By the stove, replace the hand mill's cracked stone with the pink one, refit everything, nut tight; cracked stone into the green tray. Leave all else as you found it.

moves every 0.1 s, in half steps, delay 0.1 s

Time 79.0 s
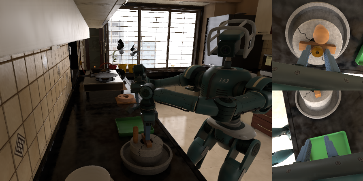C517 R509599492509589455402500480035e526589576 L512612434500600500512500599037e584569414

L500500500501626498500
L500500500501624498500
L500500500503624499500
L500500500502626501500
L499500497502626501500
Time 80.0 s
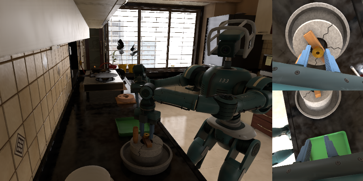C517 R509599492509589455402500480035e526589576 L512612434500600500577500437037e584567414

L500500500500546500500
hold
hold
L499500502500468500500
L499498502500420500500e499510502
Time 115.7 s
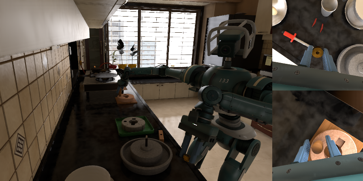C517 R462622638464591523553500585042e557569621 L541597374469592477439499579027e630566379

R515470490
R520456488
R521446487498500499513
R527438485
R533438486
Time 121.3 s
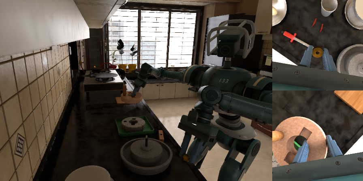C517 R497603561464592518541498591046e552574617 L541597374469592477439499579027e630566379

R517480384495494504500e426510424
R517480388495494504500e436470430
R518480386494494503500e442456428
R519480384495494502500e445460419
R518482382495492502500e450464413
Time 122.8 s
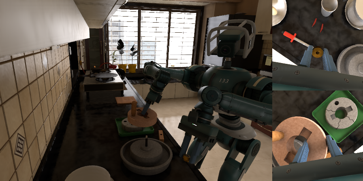C517 R511600472461591513528499596046e523552543 L541597374469592477439499579027e630566379

R518508391495494502500e529508404
R514510409495494502500e527510428
R512508433e522508448
R506500464e512504475
Re501500498
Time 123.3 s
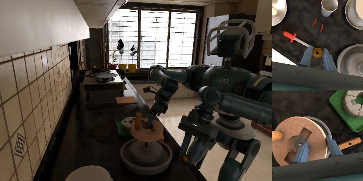C517 R515605449461591511524498597046e531555518 L541597374469592477439499579027e630566379

hold
hold
hold
hold
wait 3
R500516491488496500500
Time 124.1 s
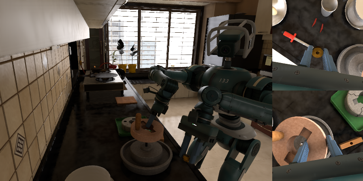C517 R515604449461591511524499597046e530555519 L541597374469592477439499579027e630566379

R497540485483494497500
R498558487486496497500
R499558493489498499500
R502552497
R501538498
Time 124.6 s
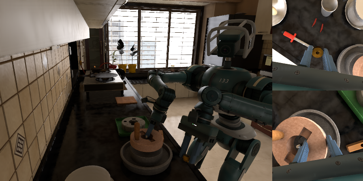C517 R514618447463593503521505598046e528562520 L541597374469592477439499579027e630566379

R501522498
R504512497495500502500
hold
R501502498
R501500498
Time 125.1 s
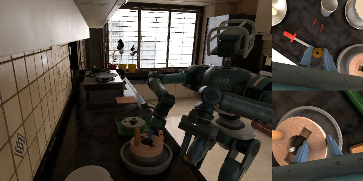C517 R514623447463593502521506598046e528566520 L541597374469592477439499579027e630566379

hold
R502492501500500500500
hold
hold
hold
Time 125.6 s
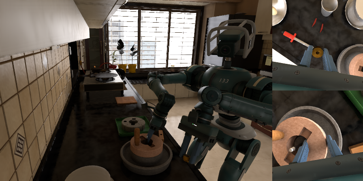C517 R514623447463593503521506598046e528565520 L541597374469592477439499579027e630566379

R502492501500500500500
hold
hold
hold
R502492501499500502510
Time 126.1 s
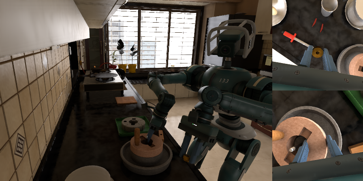C517 R514623447463593503521505598046e528565520 L541597374469592477439499579027e630566379

R500500500
hold
hold
hold
R500492500496500500500
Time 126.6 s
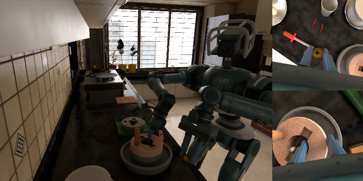C517 R514623447463593503521506598056e528565520 L541597374469592477439499579027e630566379

R500474500
R498452499497498501500
R501438498500494500484
R504432505499478502500
R510432515500456504500
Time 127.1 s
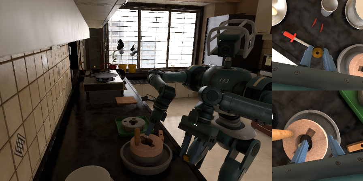C517 R514611447462593498514508599044e527559523 L541597374469592477439499579027e630566379

R516454532502438505500
R527486550502432505500
R534518558500430504500
R535536561502428505500
R536546559502426505500
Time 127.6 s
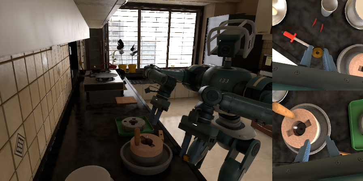C517 R520607458464591478461507592040e522557540 L541597374469592477439499579027e630566379

R537550557502424505500
R537552557502424505500e500528598
R536554559502426505500e507524593
R537550560502426505500
R539548561502426505500
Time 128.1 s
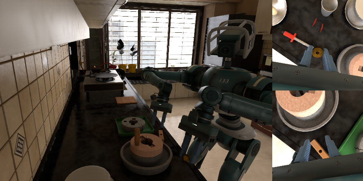C517 R530620473481590460412503547040e521565565 L541597374469592477439499579027e630566379

R534538554502436505500
R527528542500452504500
R516516525501470503500
hold
hold
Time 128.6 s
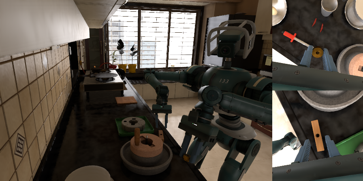C517 R537628484497589455400499505040e525570582 L541597374469592477439499579027e630567379

R500500500500500500500
hold
R499508497
R497524489
R498534483501502498500
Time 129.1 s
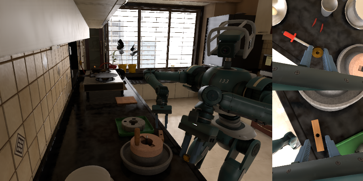C517 R536629483497589455400499505040e525570582 L541597374469592477439499579027e630567379

R499536481
R500532484e494510478
R498528487
R498516492
R499506497
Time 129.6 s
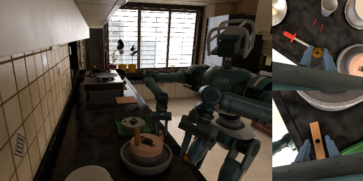C517 R536638479498590456400500506040e523574577 L541597374469592477439499579027e630566379

hold
R500500500500500500460
R500500500
hold
hold
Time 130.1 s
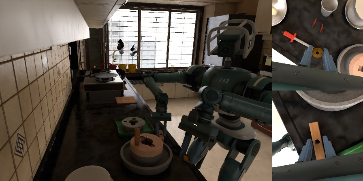C517 R536638479497590456400500506022e523574576 L541597374469592477439499579027e630566379

hold
hold
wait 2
R500478500500496500500
R499452497500490500500
R494426485502482501500
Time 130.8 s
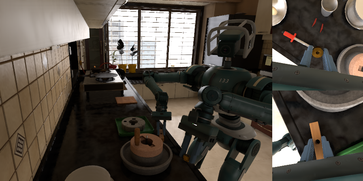C517 R536633479499589455400500503022e523572576 L541597374469592477439499579027e630566379

R488414473502476501500
R479416452500470500500
R470428435498470499500
R463446419500470500500
R458460412500470500500
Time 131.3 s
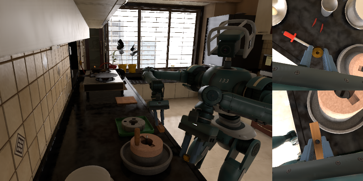C517 R531615468509590456402500481022e521565569 L541597374469592477439499579027e630566379

R455472408499470502500
R453478407497472501500
R453476407497472501500
R456474416499474502500
R465474432499478502500
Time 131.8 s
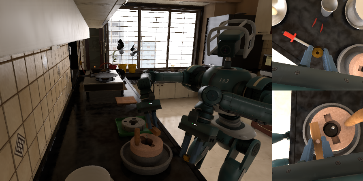C517 R520608444520589460411500455022e521565542 L541597374469592477439499579027e630566379

R475478454499484502500
R487486479
R494494494
hold
hold
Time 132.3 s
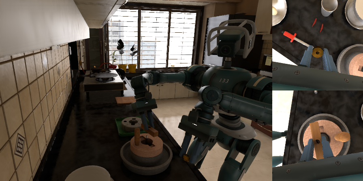C517 R515604435523589462415499447022e525563528 L541597374469592477439499579027e630566379

hold
hold
R500502500
hold
R500502500
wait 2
R490508494
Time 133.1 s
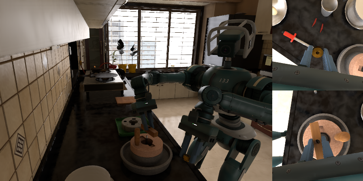C517 R515604435523590462415499447022e525564528 L541597374469592477439499579027e630566379

R480516491501498498500
R484526491
R493530496
R500534500
R499534502
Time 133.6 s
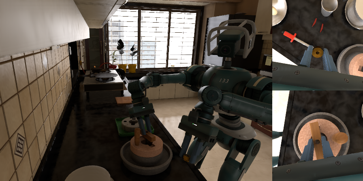C517 R512610434524590463416500446022e526566524 L541597374469592477439499579027e630566379

R500530500
R500524500
R500518500
R500516500
hold
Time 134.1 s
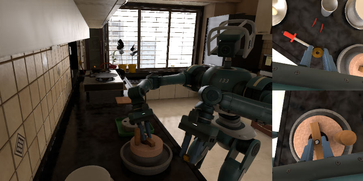C517 R513617434524590462416500446022e526570525 L541597374469592477439499579027e630566379

hold
R500504500500500500512
hold
hold
hold
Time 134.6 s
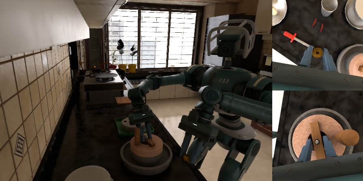C517 R512618434524590462415500447034e526570525 L541597374469592477439499579027e630566379

R499494502
R495480509
R491462516500502500500 L498500503
R486446524500510500500 L491502520503488499500
R483436534500522500500e485460547 L480506544508472498500
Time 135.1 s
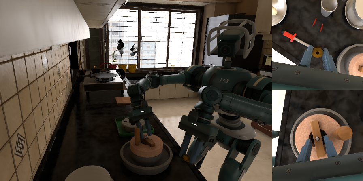C517 R511612436523590462415500447034e525569527 L541597374469592477439499579027e630566379

R489440553502542501500e480452576 L466510568514452496500
R497448574503560499500 L458514587516440495500
R511464591501568498500 L455516596518434496500
R519476598500570500500 L453514600518434496500
R527490600501570498500 L452514602520434497500
